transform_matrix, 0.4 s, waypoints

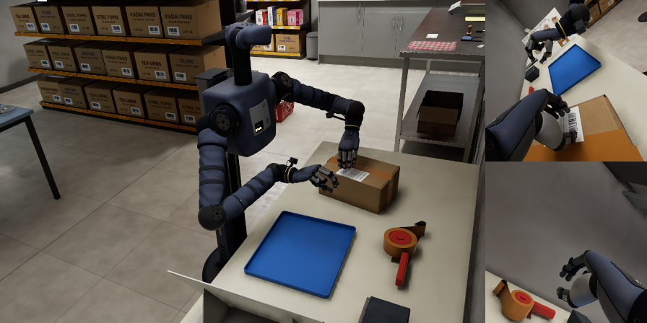R 479 -106 976, 85 8 -52, 52 1 85, 18, tips 16 30 124, 24 63 126, 6 63 125, -10 40 66, -21 39 60. L 414 153 920, 0 -1 -100, -18 98 -1, 35, tips 15 -22 124, 21 -72 125, 4 -72 125, -13 -73 122, -27 -74 109. Base. Camera 979 -1222 1786, -54 68 -49, 81 58 -9
right matrix: -0.069 0.519 0.852 0.479 0.997 0.007 0.077 -0.106 0.034 0.855 -0.518 0.976; gripper: 0.018; thumb: 0.016 0.030 0.124; index: 0.024 0.063 0.126; middle: 0.006 0.063 0.125; ring: -0.010 0.040 0.066; little: -0.021 0.039 0.060
left matrix: -0.984 -0.178 0.001 0.414 -0.178 0.984 -0.005 0.153 0.000 -0.005 -1.000 0.920; gripper: 0.035; thumb: 0.015 -0.022 0.124; index: 0.021 -0.072 0.125; middle: 0.004 -0.072 0.125; ring: -0.013 -0.073 0.122; little: -0.027 -0.074 0.109
base: 0.000 0.000 0.000

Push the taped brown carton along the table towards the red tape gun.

right matrix: -0.069 0.518 0.853 0.479 0.997 0.007 0.077 -0.106 0.034 0.855 -0.517 0.977; thumb: 0.015 0.030 0.125; middle: 0.006 0.062 0.125
left matrix: -0.985 -0.174 0.001 0.395 -0.174 0.985 -0.004 0.192 0.000 -0.004 -1.000 0.969; little: -0.027 -0.075 0.109
